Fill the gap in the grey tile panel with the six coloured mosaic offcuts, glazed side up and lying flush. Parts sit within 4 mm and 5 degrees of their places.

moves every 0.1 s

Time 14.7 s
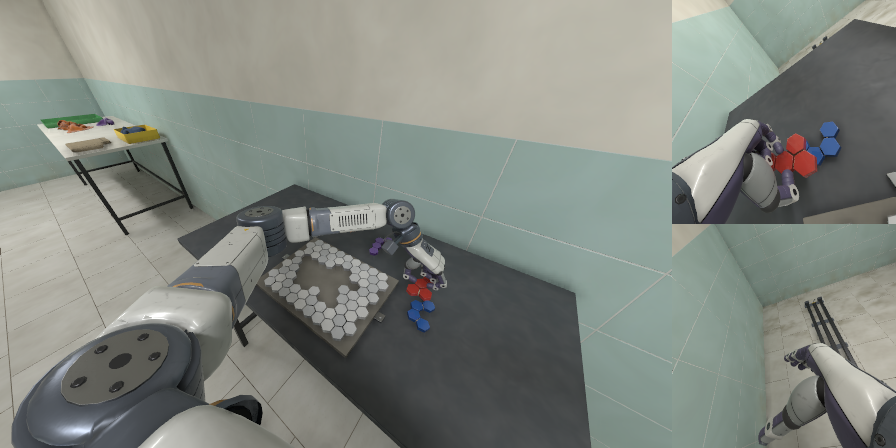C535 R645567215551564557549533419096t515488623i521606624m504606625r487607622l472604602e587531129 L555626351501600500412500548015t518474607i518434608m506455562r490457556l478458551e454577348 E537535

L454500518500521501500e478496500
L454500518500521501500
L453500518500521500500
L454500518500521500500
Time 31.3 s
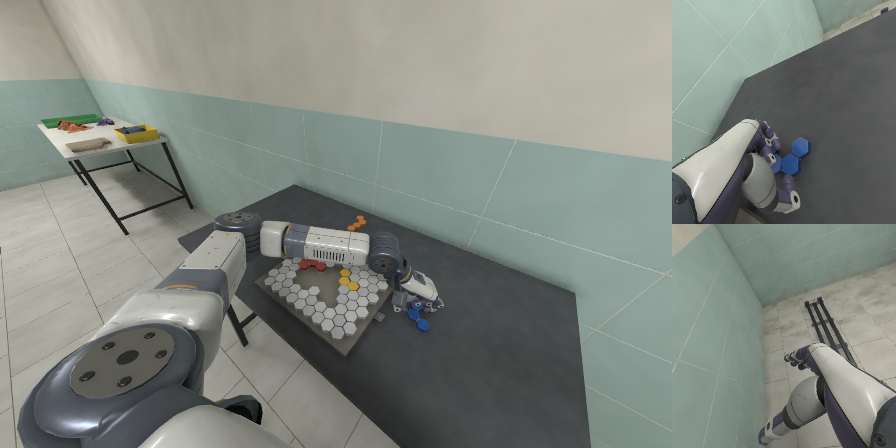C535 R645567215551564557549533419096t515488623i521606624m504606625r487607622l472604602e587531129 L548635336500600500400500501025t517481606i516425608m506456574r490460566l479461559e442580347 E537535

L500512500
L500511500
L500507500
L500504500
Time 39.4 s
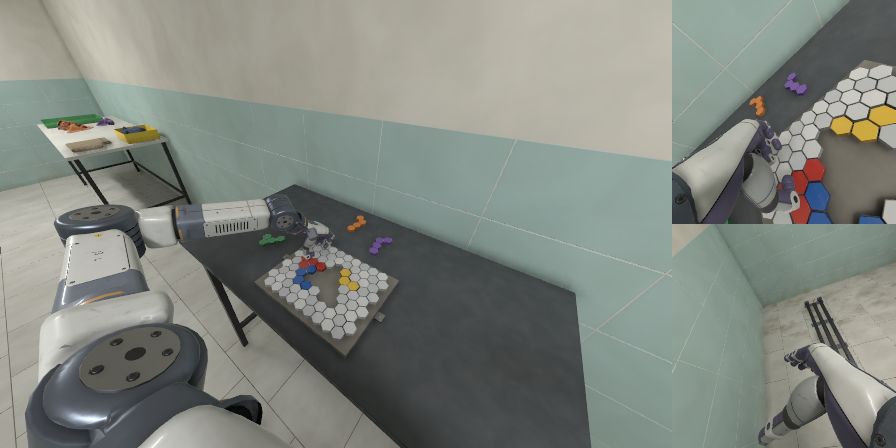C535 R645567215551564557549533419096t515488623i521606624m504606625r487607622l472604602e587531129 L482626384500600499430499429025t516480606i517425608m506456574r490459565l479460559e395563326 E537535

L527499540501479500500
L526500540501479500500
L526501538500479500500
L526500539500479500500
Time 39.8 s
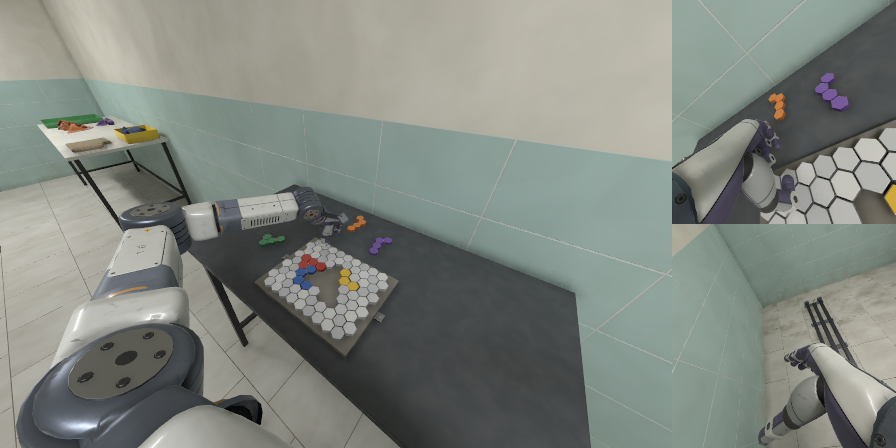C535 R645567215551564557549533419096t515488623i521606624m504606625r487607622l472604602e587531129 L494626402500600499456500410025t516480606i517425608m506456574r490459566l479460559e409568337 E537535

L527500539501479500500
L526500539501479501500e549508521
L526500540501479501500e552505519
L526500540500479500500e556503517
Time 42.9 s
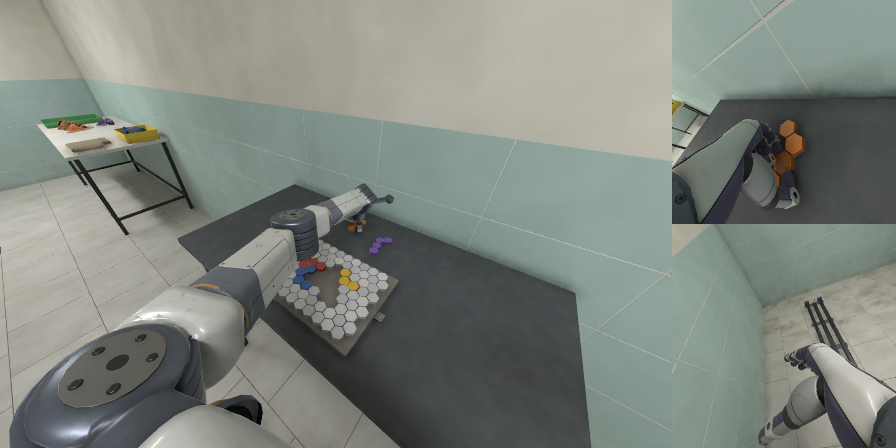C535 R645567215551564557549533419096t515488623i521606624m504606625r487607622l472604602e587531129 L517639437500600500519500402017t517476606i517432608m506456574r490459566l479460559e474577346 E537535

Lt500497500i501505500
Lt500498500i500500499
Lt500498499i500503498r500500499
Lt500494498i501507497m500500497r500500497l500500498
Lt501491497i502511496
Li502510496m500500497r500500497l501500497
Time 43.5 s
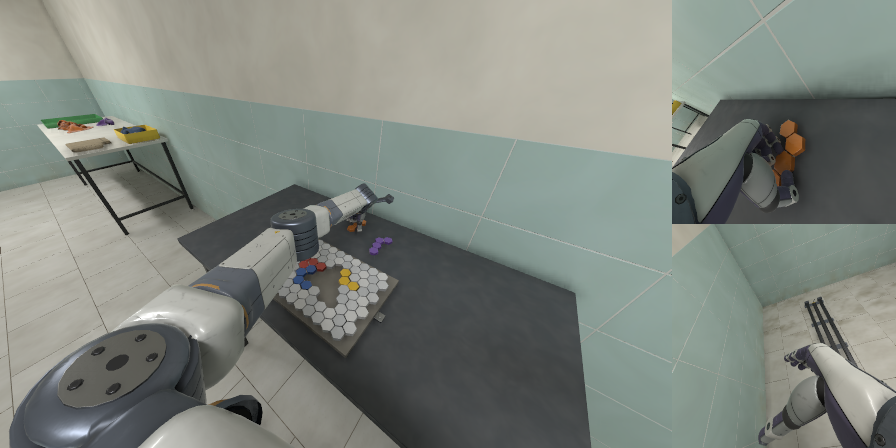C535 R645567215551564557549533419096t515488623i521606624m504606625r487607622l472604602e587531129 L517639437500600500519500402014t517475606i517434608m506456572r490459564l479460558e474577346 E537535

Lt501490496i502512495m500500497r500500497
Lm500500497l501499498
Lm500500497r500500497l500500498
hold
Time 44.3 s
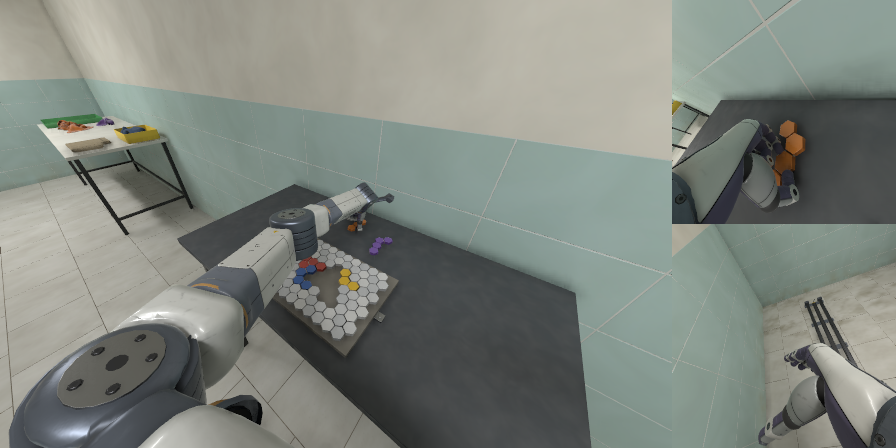C535 R645567215551564557549533419096t515488623i521606624m504606625r487607622l472604602e587531129 L517638437500600500519500402014t518474607i517434608m506456565r490459558l479460553e473577346 E537535

L497476492500498500500m500499498r500499498l500499498
L495474479500495500500e464489507
L490477465500492500500e454490507
L487484453500489500500e452494504
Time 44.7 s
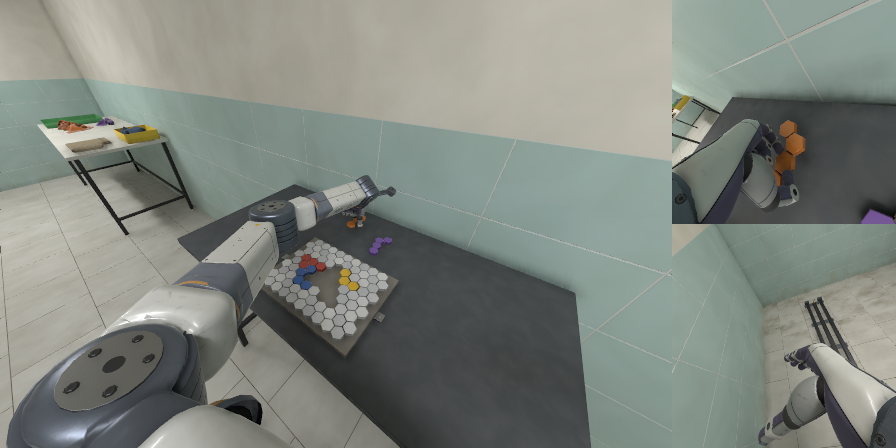C535 R645567215551564557549533419096t515488623i521606624m504606625r487607622l472604602e587531129 L515629430500600500526501403015t518474607i517434608m506455563r490458556l478459551e460573349 E537535

L485492446500488500500e457499501
L485498442499487500500e462502498
L485499442499487500500e468502497
L485500443499486500500e474503496
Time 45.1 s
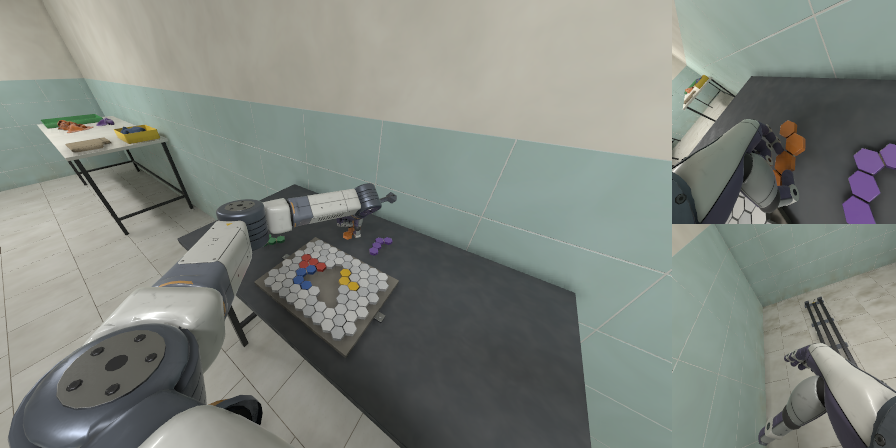C535 R645567215551564557549533419096t515488623i521606624m504606625r487607622l472604602e587531129 L510626411500600501540501408015t518474607i517434608m506455563r490458556l478459551e445573348 E537535

L485501442499486500500e478503496
L485500443499487500500
L485501442499487500500
L485501443499486500500e489503497
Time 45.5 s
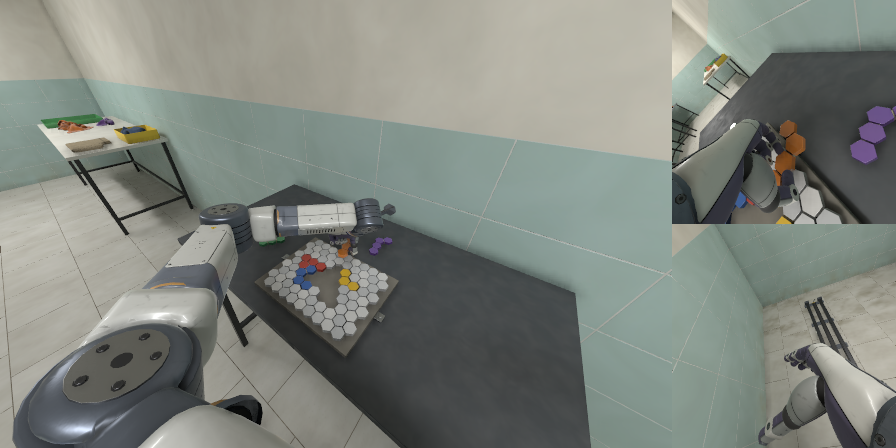C535 R645567215551564557549533419096t515488623i521606624m504606625r487607622l472604602e587531129 L504626386501600502557501418015t518474607i517434608m506455563r490458556l478459551e436575347 E537535

L485501444499486501500e492496499
L486500445498487501500e494488501
L486501447498488500500e497483502
L487503454499489500500e500484502
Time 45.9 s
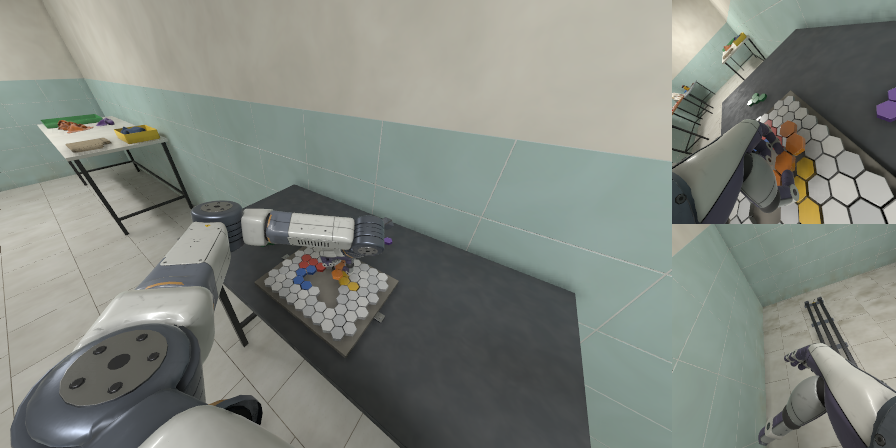C535 R645567215551564557549533419096t515488623i521606624m504606625r487607622l472604602e587531129 L498627365500600501570500429015t518474607i517434608m506455563r490458556l478459551e433572347 E537535

L489505460499490501500e503485503
L492507469499492501500e505489503
L495509476499494500500e504495502
L497509485e503497501
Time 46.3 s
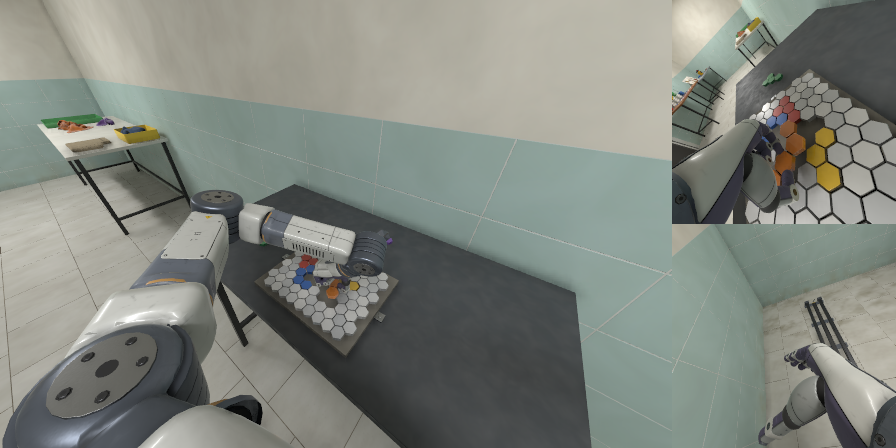C535 R645567215551564557549533419096t515488623i521606624m504606625r487607622l472604602e587531129 L494628353500600501577501437015t518474607i517434608m506455563r490458556l478459551e434567347 E537535

L499507491499498500500e503498501
L499505496e501498501
hold
hold
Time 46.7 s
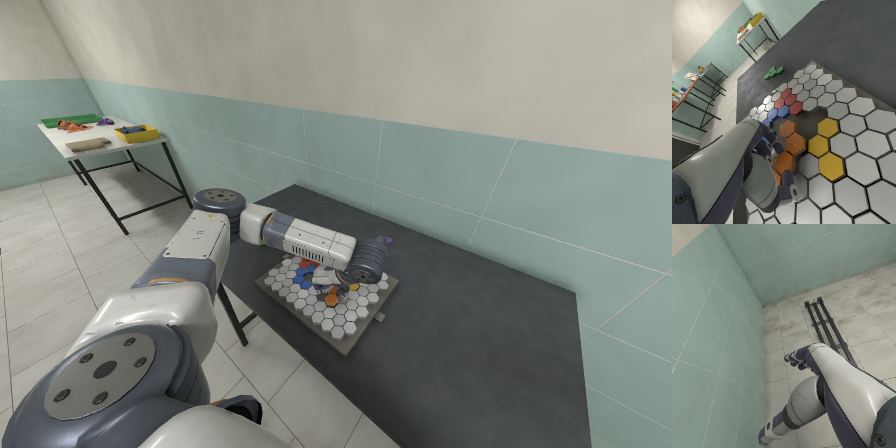C535 R645566215551564557549533419096t515488623i521606624m504606625r487607622l472604602e587531129 L494631349500600500579500439015t518474607i517434608m506455563r490458556l478459551e435566348 E537535

hold
hold
L500501501501502500500t499490495r499499500
L501502501501503499500
L500503500501503499500
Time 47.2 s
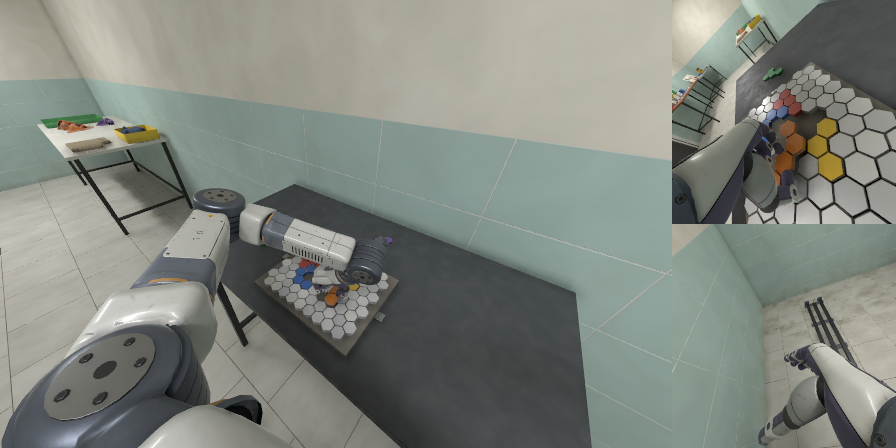C535 R645566215551564557549533419096t515488623i521606624m504606625r487607622l472604602e587531129 L494631350500600501578500437015t517474607i517434608m506455563r490457556l478459551e435566348 E537535

L500504500
L500504500
L500504500
L500503500
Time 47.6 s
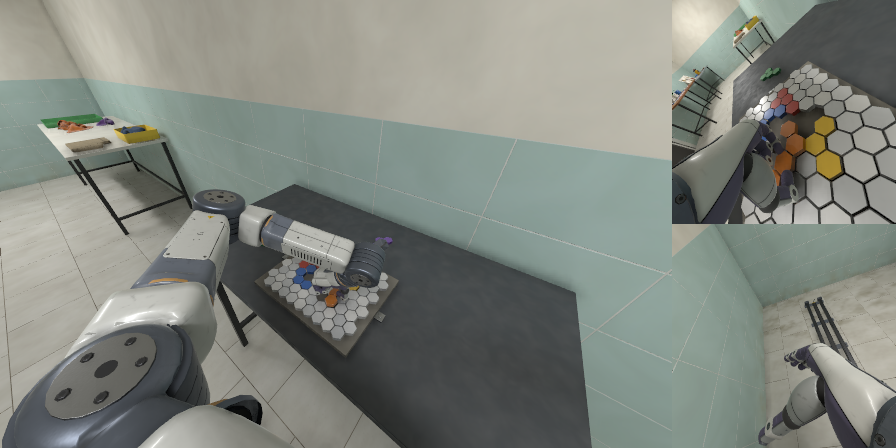C535 R645566215551564557549533419096t515488623i521606624m504606625r487607622l472604602e587531129 L494633350501600501577500436015t517474607i517434608m506455563r489457556l478459551e435567347 E537535

L500502500
hold
hold
hold
Lt500495498i501506498
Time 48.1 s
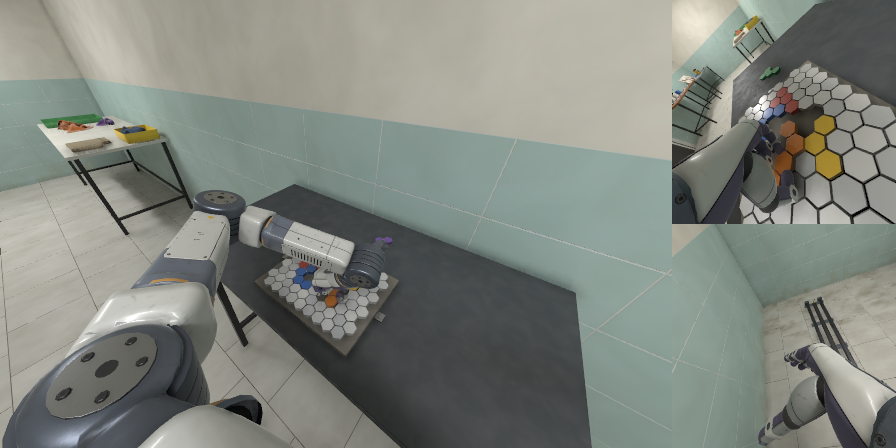C535 R645566215551564557549533419096t515488623i521606624m504606625r487607622l472604602e587531129 L494633350501600501577500436015t517474607i517434608m506455563r489457556l478459551e435567347 E537535

Lt499500500i500501500
L500500500t500502500i500498500
Lt500504500i500496500
Lt500503500i499495500m500500501r500500501l500500501
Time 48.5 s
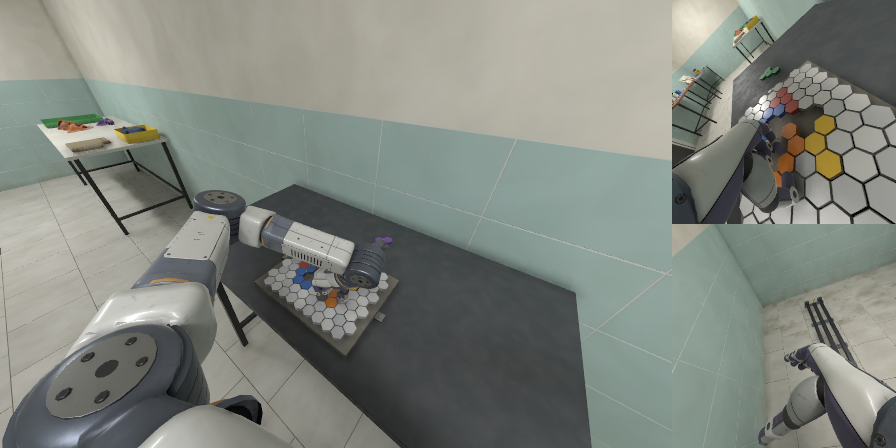C535 R645566215551564557549533419096t515488623i521606624m504606625r487607622l472604602e587531129 L494633350501600502577500436019t517477607i517431608m506455563r489457556l478459551e435567348 E537535

Lt500501500m500501505r500501502l500500503
Li500499499m500502507r500502506l500501503
Lm500501507r500501504l501502505
L500498500t500504499i500497499m500500506l501501503
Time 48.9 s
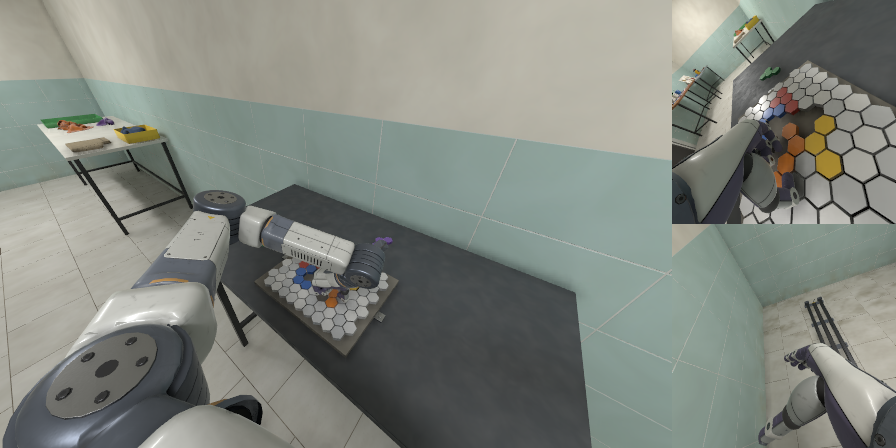C535 R645566215551564557549533419096t515488623i521606624m504606625r487607622l472604602e587531129 L494633350501600501577500436019t517477607i517429608m506457571r490459561l478460556e435567347 E537535

L501493501t500504500r500500502l500500503
L505488507500501500500l500500502e504491501
L511484517500502500500m500500501r500500502e508481503
L519485528500504500500r500500502l501500501e513480504
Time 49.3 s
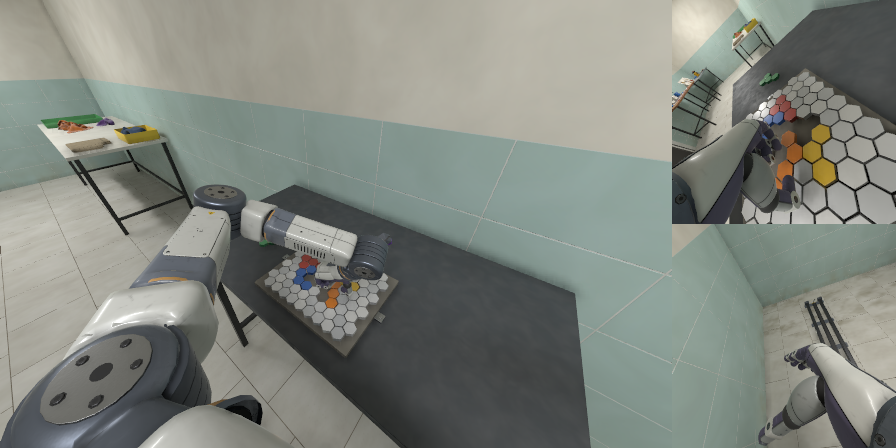C535 R645567215551564557549533419096t515488623i521606624m504606625r487607622l472604602e587531129 L497629354501600502576500435025t517481607i517426607m506457574r490459563l478460558e436564348 E537535

L527488538500506500500r500500502l501500501
L532493545500507500500
L533497548500507500500r500501501
L533500549500507500500r500501501l500501501e527498503
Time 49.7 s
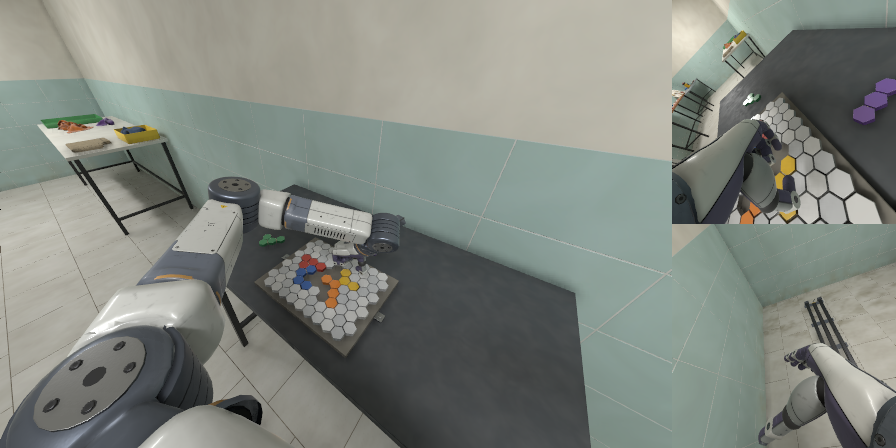C535 R645567215551564557549533419096t515488623i521606624m504606625r487607622l472604602e587531129 L508626371501600501570500428025t517481607i517426607m506457574r490459565l479460559e444561350 E537535

L533500549500507500500e531496503
Re500500500 L534500549500507500500
L535500550501508500500
L534500549501508500500
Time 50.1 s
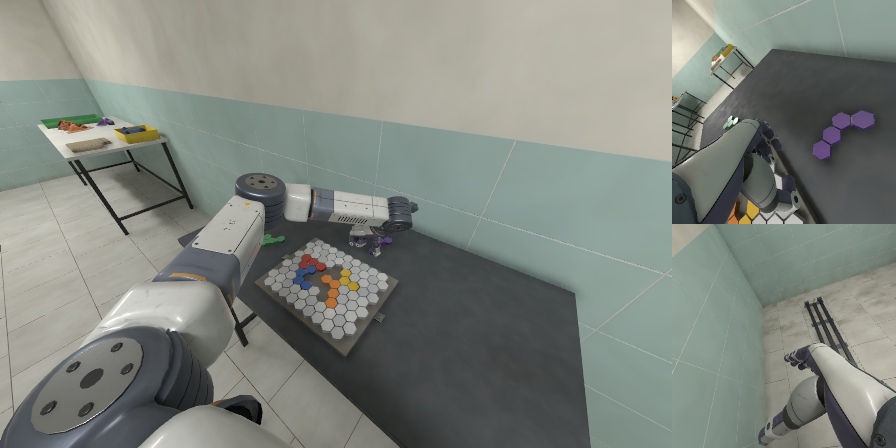C535 R645567215551564557549533419096t515488623i521606624m504606625r487607622l472604602e587531129 L522626391500600500562500422025t517481607i517426607m506457574r490460566l478461560e457560350 E537535

L532503546501507500500
L529504542500506500500
L525508537500506500500
L520511530501505500500
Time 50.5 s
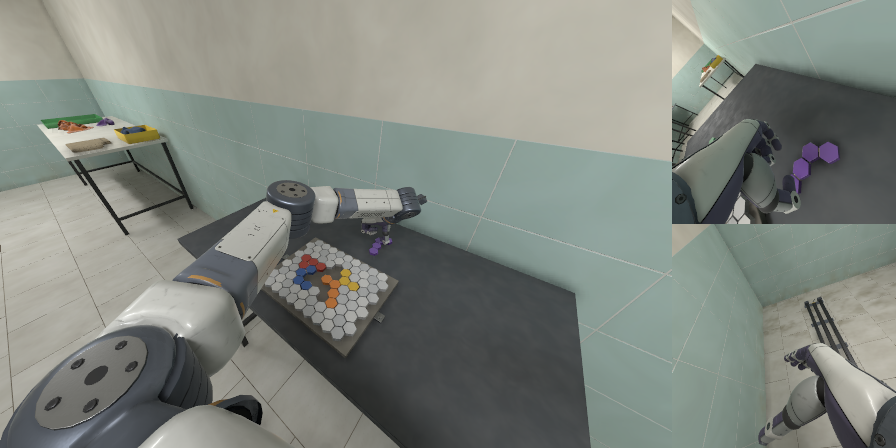C535 R645567215551564557549533419096t515488623i521606624m504606625r487607622l472604602e587531129 L532628407500600499556499417025t517481607i517426607m506457574r490460566l478461560e472563348 E537535

L516513522
L510514514501502500500
L506513508
L502508504
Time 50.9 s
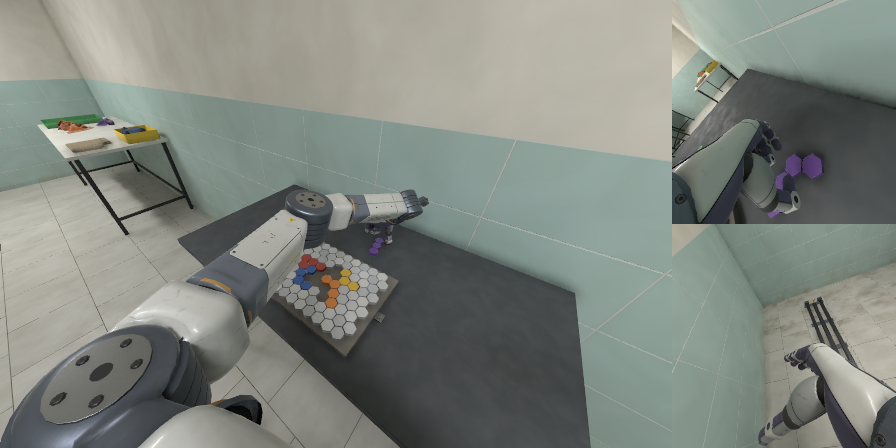C535 R645567215551564557549533419096t515488623i521606624m504606625r487607622l472604602e587531129 L536633412500600500553500416025t517481607i517426607m506457574r490460566l478461560e481567346 E537535

L501504501
hold
hold
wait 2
L500504500
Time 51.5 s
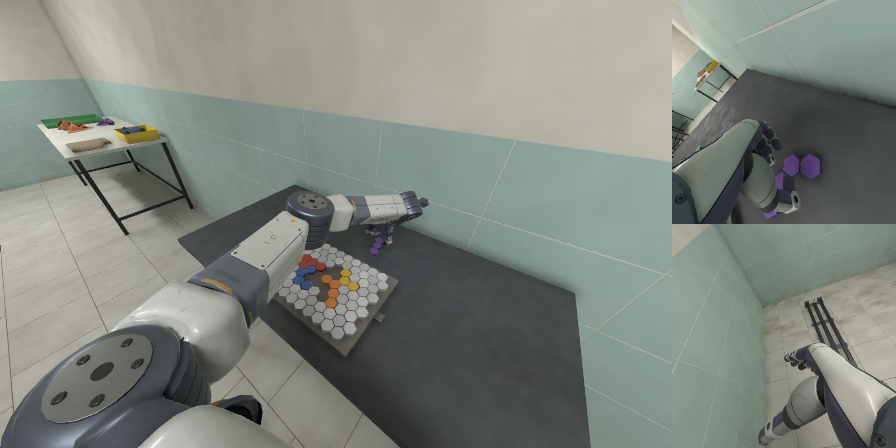C535 R645567215551564557549533419096t515488623i521606624m504606625r487607622l472604602e587531129 L536634412500600500553500416025t517481607i517426607m506457574r490460566l478461560e482568345 E537535

L500507500500500499500
L500511500
L500512500
L500512500
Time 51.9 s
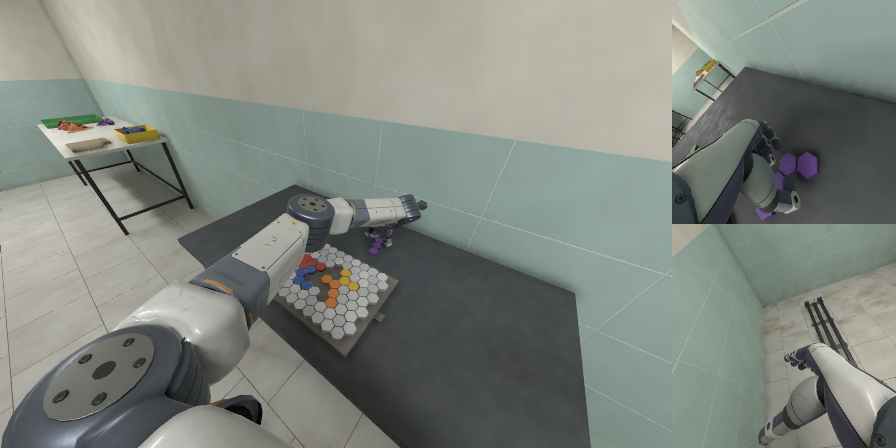C535 R645567215551564557549533419096t515488623i521606624m504606625r487607622l472604602e587531129 L536637412501600500553500415025t517481607i517426607m506457574r490460566l478461560e482570345 E537535

L500508500
L500504500
hold
L500500500
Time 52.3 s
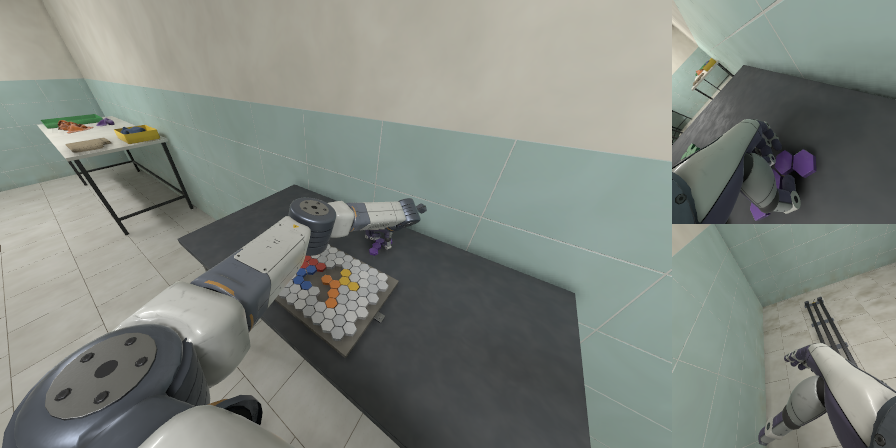C535 R645567215551564557549533419096t515488623i521606624m504606625r487607622l472604602e587531129 L536639412501600500554500416025t517481607i517426607m506457574r490460566l478461560e482571345 E537535

Lt500495500i500505501
hold
Li500505500
Li501506500
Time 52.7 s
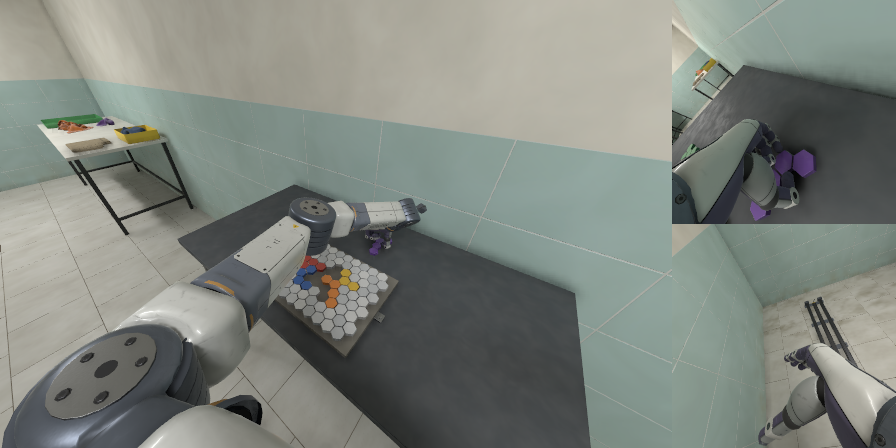C535 R645567215551564557549533419096t515488623i521606624m504606625r487607622l472604602e587531129 L536639412501600500553500416017t517476607i517431608m506457574r490460566l478461560e482571345 E537535

Lt500498500i501505500
Lt501498500i501505500
Lt500500499i500502499
Lt500496498i500505497m500500498r500499498l501499498
Lt500492497i501508496m500500497r500500497
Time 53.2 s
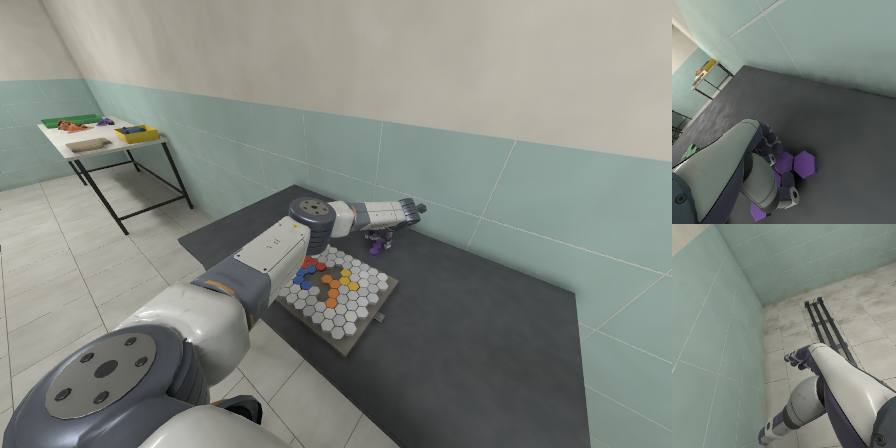C535 R645567215551564557549533419096t515488623i521606624m504606625r487607622l472604602e587531129 L536639412501600500553500416015t517476606i517435608m506457573r490460565l479461559e482571345 E537535

Lt500492497m500500497l501499497
Lt501490497i502511496m500500497r500500497
Lm500500497r500500497l501500498
Li502511495m500500497l500500498
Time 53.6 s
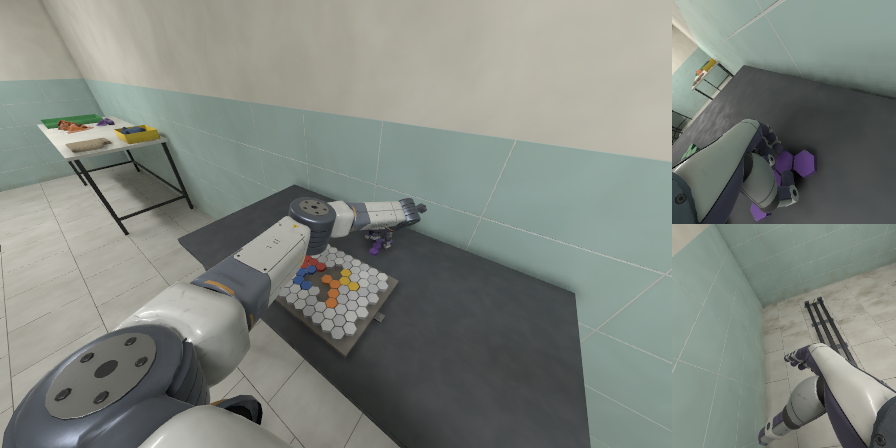C535 R645567215551564557549533419096t515488623i521606624m504606625r487607622l472604602e587531129 L536639412501600500553500416014t517475607i517434608m506457569r490460562l479460556e482571345 E537535

Lm500500497r500500497l500500498
hold
Lt500491496m500500497r500499497l500499498
L500498500
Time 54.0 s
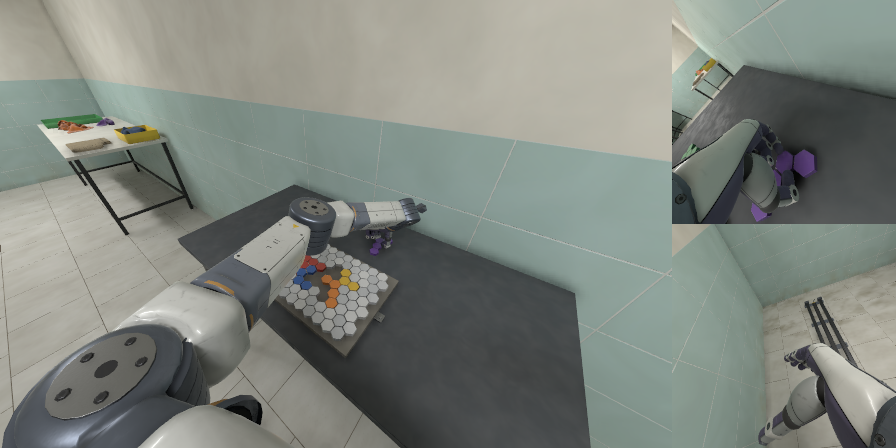C535 R645567215551564557549533419096t515488623i521606624m504606625r487607622l472604602e587531129 L536639412501600500553500415014t518475607i517434608m507457565r490459558l478460553e482571345 E537535

L500494500
L499485499500501500500m500499498r500499498l500499498
L497475497500503500500
L493471493500507500500
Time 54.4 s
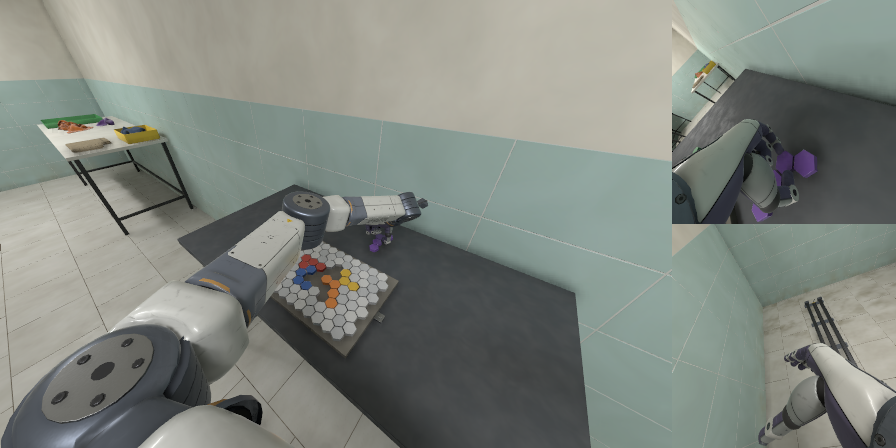C535 R645567215551564557549533419096t515488623i521606624m504606625r487607622l472604602e587531129 L536634411500600500552500415014t518475607i517434608m507456563r490458556l478458551e479568346 E537535

L488474486500512500500m500499499r500498499
L483482481499517500500
L480491478499520500500e449487508
L479497476499521500500e451490505
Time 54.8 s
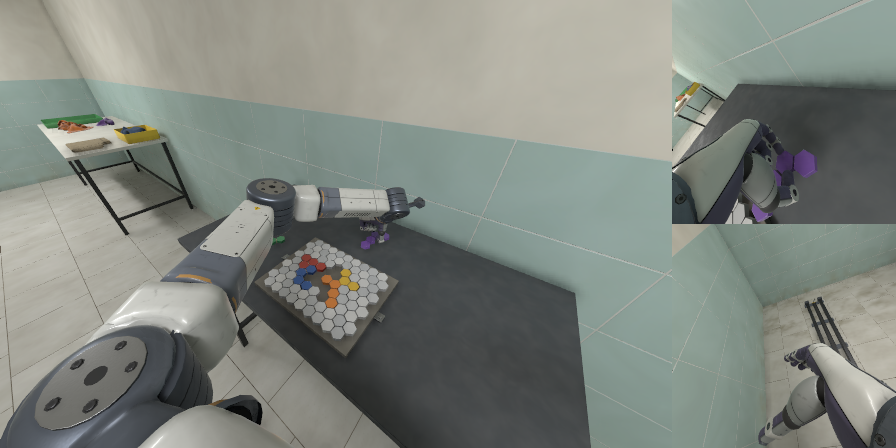C535 R645567215551564557549533419096t515488623i521606624m504606625r487607622l472604602e587531129 L529626404500600500530500405015t518475607i517434608m506455562r490457556l478458551e462562350 E537535

L480499476500521500500e452493501
L480500476500521500500e455496499
L480500477499521500500e458496497
L479501476499521500500e459497495
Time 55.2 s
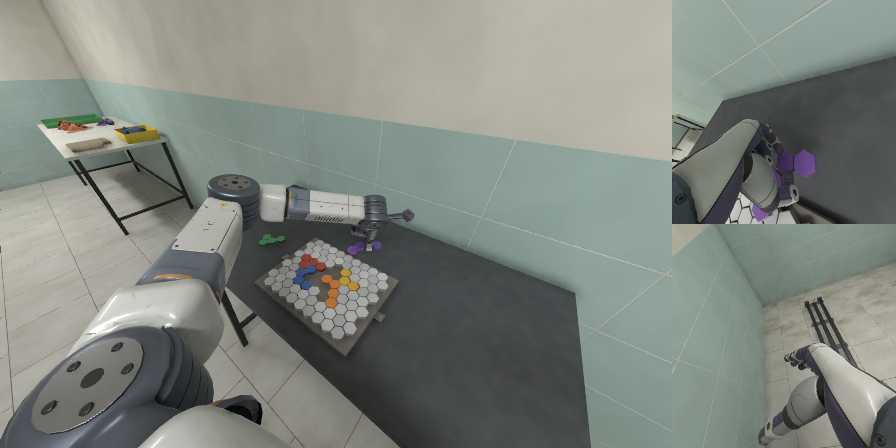C535 R645567215551564557549533419096t515488623i521606624m504606625r487607622l472604602e587531129 L521626394500600500502500400015t518475607i517434608m506455562r490457556l478458551e444560350 E537535

L480499477500521500500
L480500476500521500500
L480500476499521500500
L479500477499521500500
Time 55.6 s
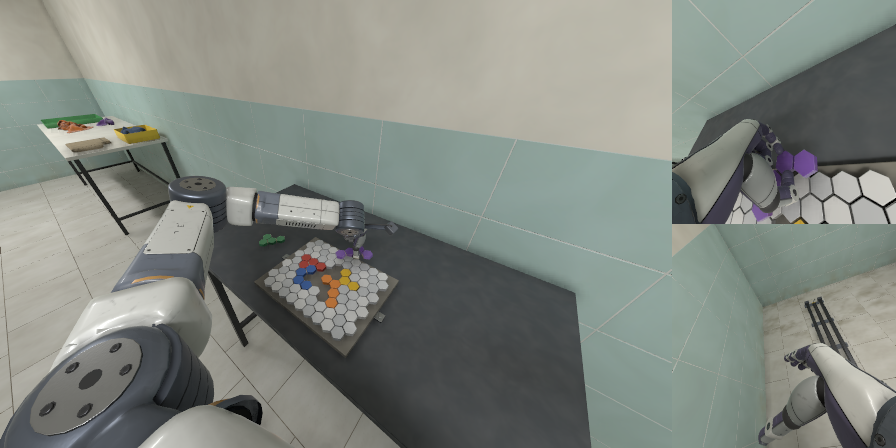C535 R645567215551564557549533419096t515488623i521606624m504606625r487607622l472604602e587531129 L513626385500600500473500404015t518475607i517434608m506455562r490457556l478458551e428559346 E537535

L479500477500521500500
L480500477500521500500
L480500477499521500500
L480500477499520500500
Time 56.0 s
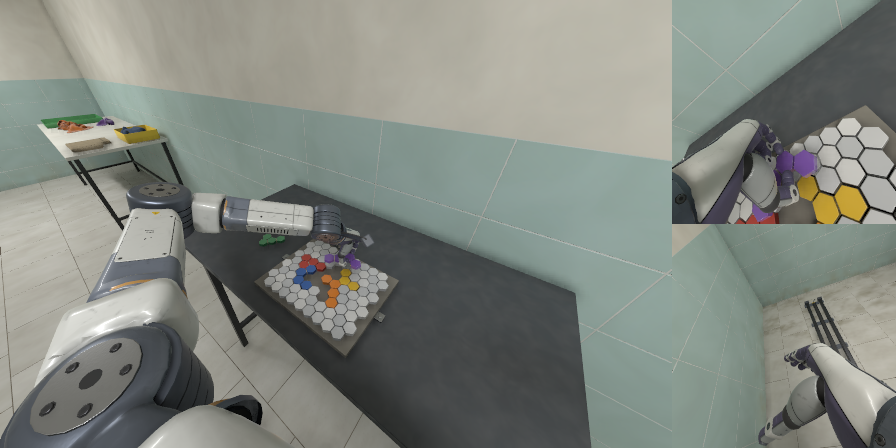C535 R645567215551564557549533419096t515488623i521606624m504606625r487607622l472604602e587531129 L506626377500600500450500413015t518475607i517434608m506455562r490457556l478458551e414559340 E537535

L480500477499520500500
L480500476500521500500
L479500477500521500500
L479500477500521500500
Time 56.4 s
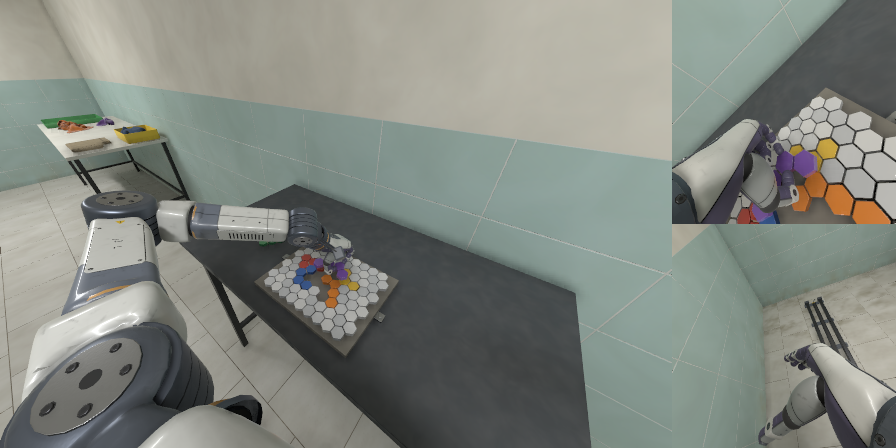C535 R645567215551564557549533419096t515488623i521606624m504606625r487607622l472604602e587531129 L497626367500600500426500433015t518475607i517434608m506455562r490457556l478458551e401560332 E537535

L480500478499520500500
L483501479499518500500
L485503481500517500500
L487505485500514500500
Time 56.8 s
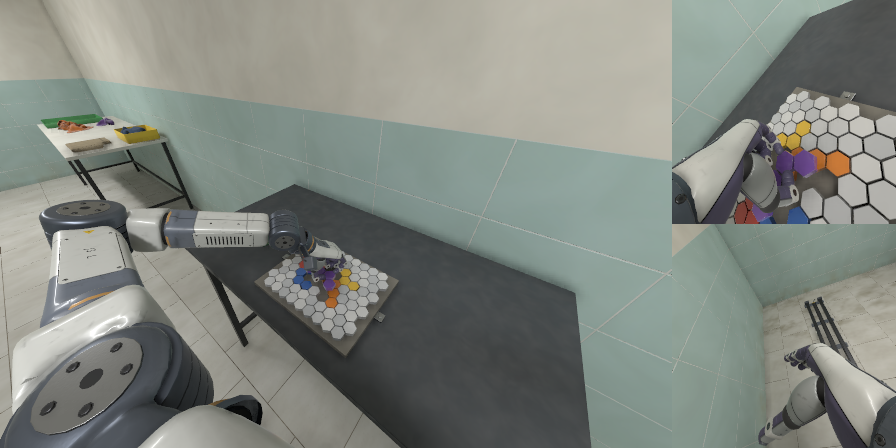C535 R645567215551564557549533419096t515488623i521606624m504606625r487607622l472604602e587531129 L490627359500600500412500453015t518475607i517434608m506455562r490457556l478458551e393560324 E537535

L489507488500511500500
L492508491500508500500
L495509494500506500500
L497507497
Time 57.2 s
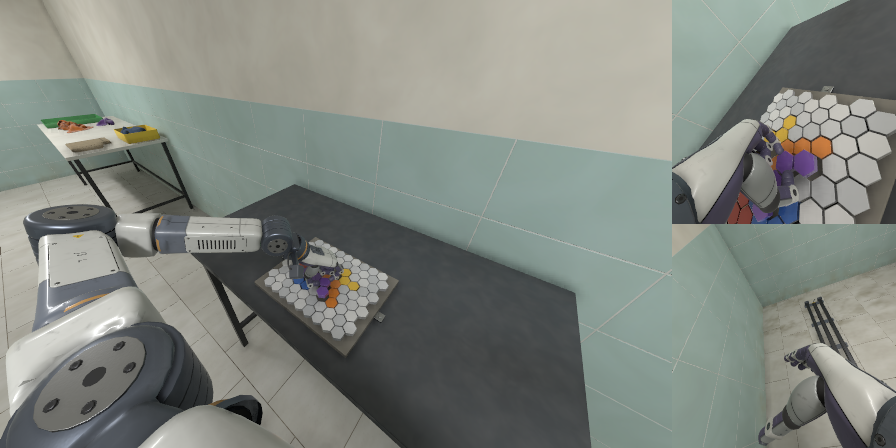C535 R645567215551564557549533419096t515488623i521606624m504606625r487607622l472604602e587531129 L488630356500600500407500463015t518475607i517434608m506455562r490457556l478458551e390560321 E537535

hold
hold
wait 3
L501501501500501500500
L502502501
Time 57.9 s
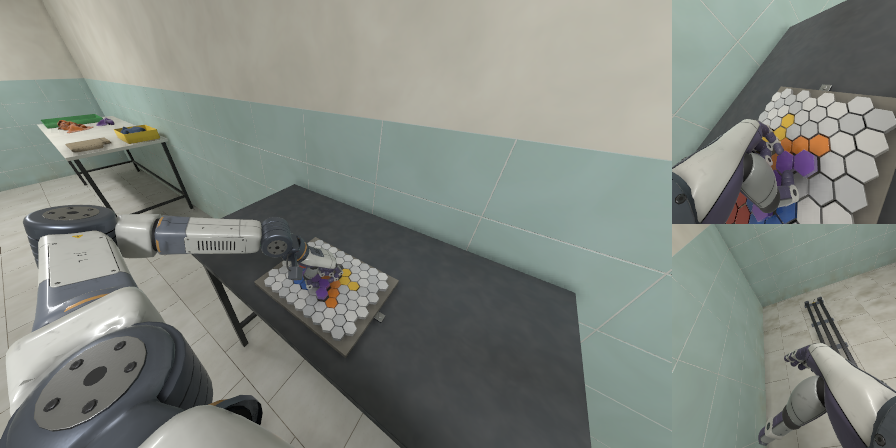C535 R645567215551564557549533419096t515488623i521606624m504606625r487607622l472604602e587531129 L488631355500600500407500463015t518475607i517434608m506455562r490457556l478458551e390560321 E537535

L502504501500501501500
L501505500
L500505500
L500505500t499491496
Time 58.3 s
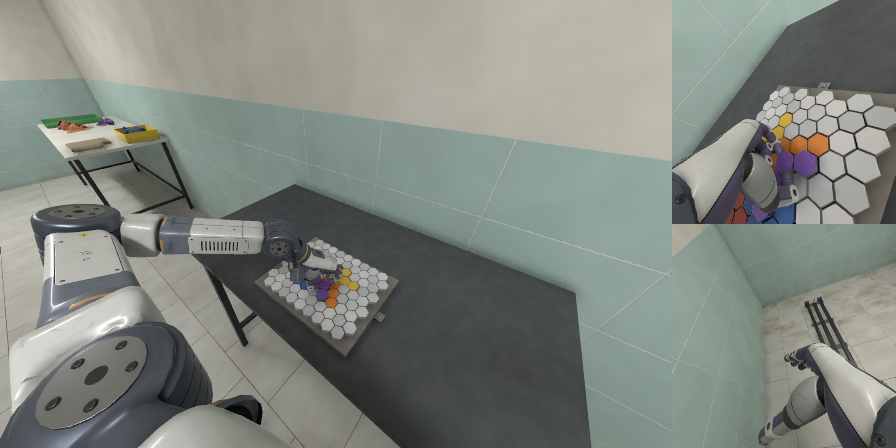C535 R645567215551564557549533419096t515488623i521606624m504606625r487607622l472604602e587531129 L488632356499600500407499464015t518475607i517434608m506455562r490457556l478458551e391560322 E537535

hold
L500503500
hold
hold
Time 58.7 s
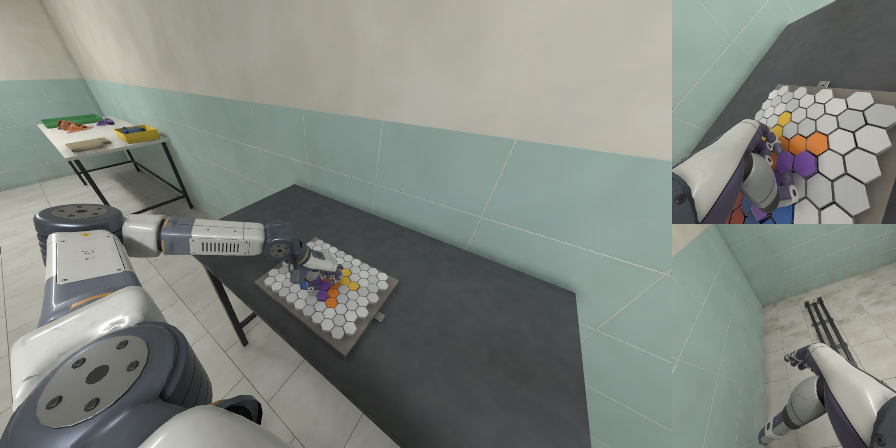C535 R645567215551564557549533419096t515488623i521606624m504606625r487607622l472604602e587531129 L488634356499600500407499464015t517475607i517434608m506455562r490457556l478458551e391560322 E537535

L500500500
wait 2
Lt500495498i501506498
Lt500499500i500501500
Lt500502500i500498500
Lt499504500i499496500
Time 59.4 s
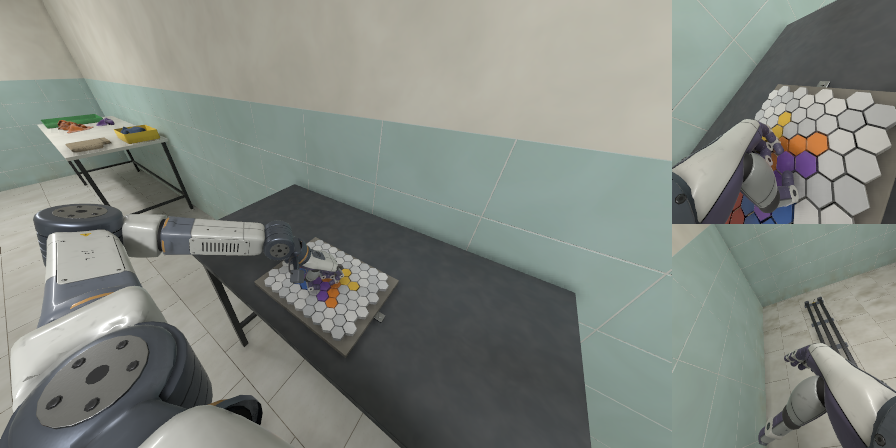C535 R645567215551564557549533419096t515488623i521606624m504606625r487607622l472604602e587531129 L488633356499600500407499464015t517475608i517434608m506455562r490457556l478458551e391560322 E537535

hold
Lt500501500
Li500498500
hold
L500498501t499504499i499493499m500501504r500502504l501502502
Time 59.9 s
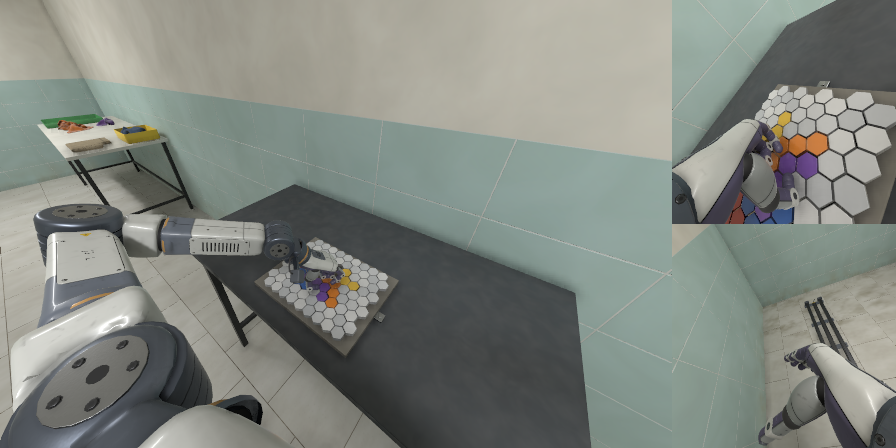C535 R645567215551564557549533419096t515488623i521606624m504606625r487607622l472604602e587531129 L488633356499600500407499464020t517478608i517430608m506455563r490457556l478458551e391560322 E537535

L499494501t500503499i499492499m500502507l501503503
L495488506500497499500i500495500m500501508r500502507l500502505
L488485512500494499500i500500501m500500506r500500504l500501504
L479484522500489500500i500502500m500500505r500500504
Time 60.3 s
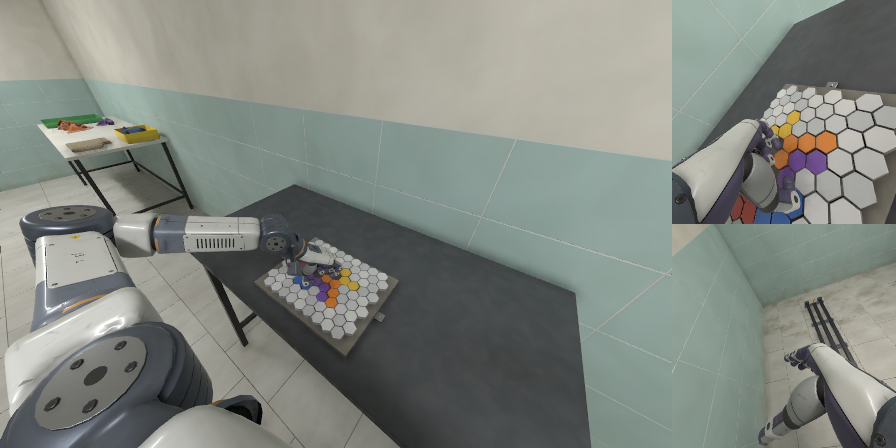C535 R645567215551564557549533419096t515488623i521606624m504606625r487607622l472604602e587531129 L485629359500600500409500459025t517481607i516424608m506456571r490459562l478461556e389560320 E537535

L472488530500485500500l501500502
L467493535500482500500r500500502
L464497538500481500500r500500502l500500502
L463499539500481500500
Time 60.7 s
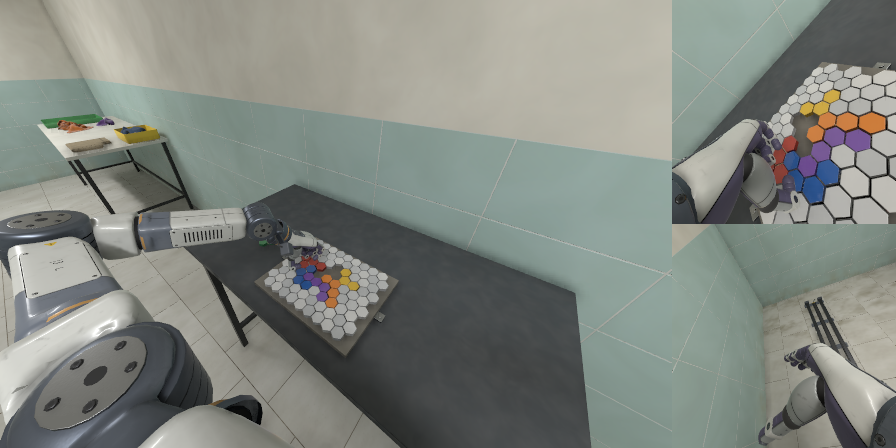C535 R645567215551564557549533419096t515488623i521606624m504606625r487607622l472604602e587531129 L472626372500600500421500439025t517481607i516425607m506457574r490459565l479461558e385560315 E537535

L463500540500480500500r500501501
L463500540500480500500l500500501e498503496
Re500499500 L464500539500480501500
L464500539500480501500e502502501
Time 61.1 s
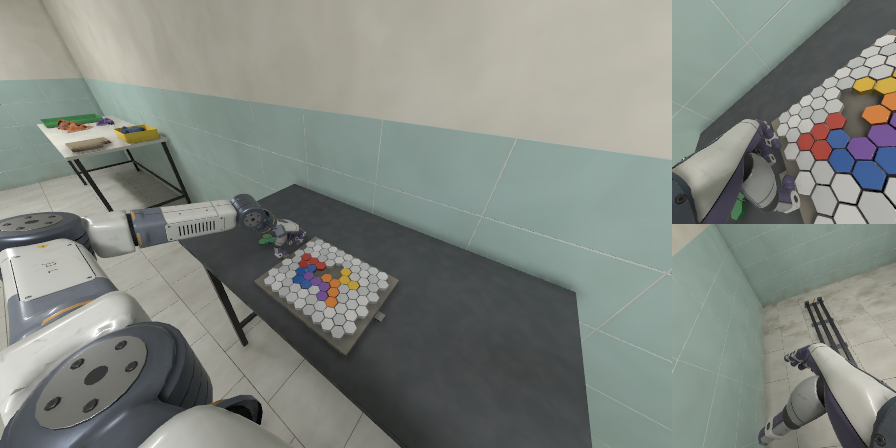C535 R645566215551564557549533419096t515488623i521606624m504606625r487607622l472604602e587531129 L458626388500600499440499420025t517481607i516425607m506457574r490460566l478461560e384560313 E537535

L464500540501480500500
L464502538501481500500
L466501536501482500500
L470504533500484501500
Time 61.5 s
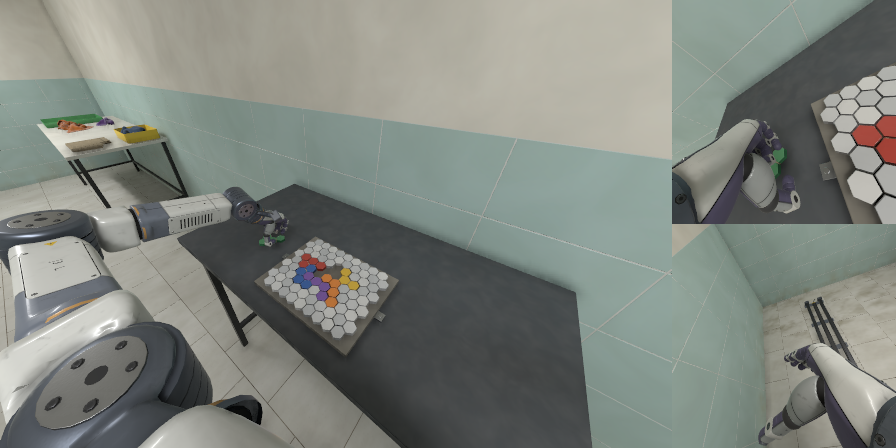C535 R645566215551564557549533419096t515488623i521606624m504606625r487607622l472604602e587531129 L445626401501600500460500408025t517481607i516425607m506457574r490460566l478461560e386559315 E537535

L474507529500486501500
L479510523500488500500
L483513517501491500500
L490512511501494500500
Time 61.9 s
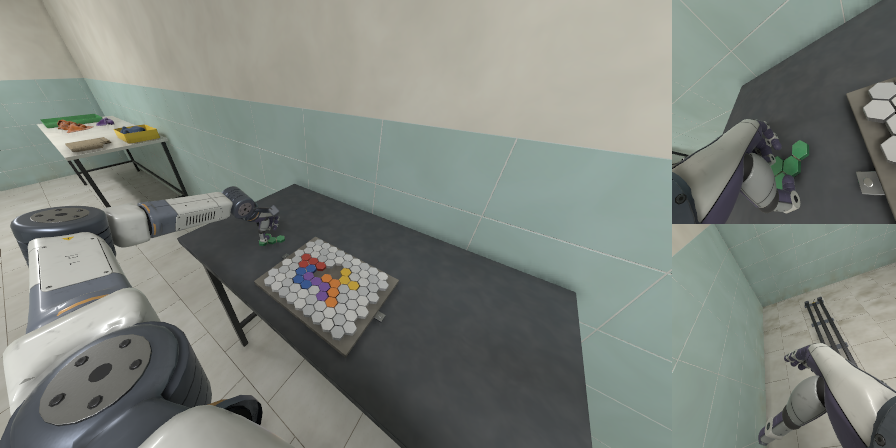C535 R645566215551564557549533419096t515488623i521606624m504606625r487607622l472604602e587531129 L437630411501600500476500403025t517481607i516425607m506457574r490460566l478461560e388560319 E537535

L494511506
L498507503
hold
hold
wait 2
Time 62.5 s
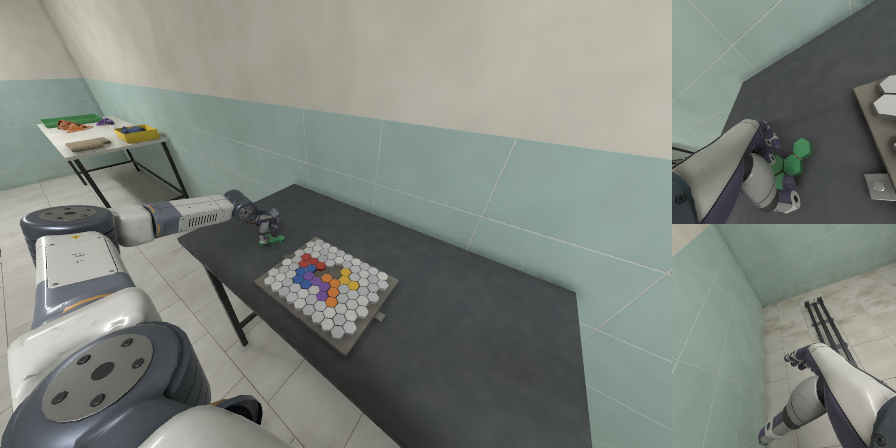C535 R645566215551564557549533419096t515488623i521606624m504606625r487607622l472604602e587531129 L435633412500600500478500402025t517481607i516425607m506457574r490460566l478461560e390560320 E537535

hold
L500503500500499501500
L500507500
L501512499
L500513500
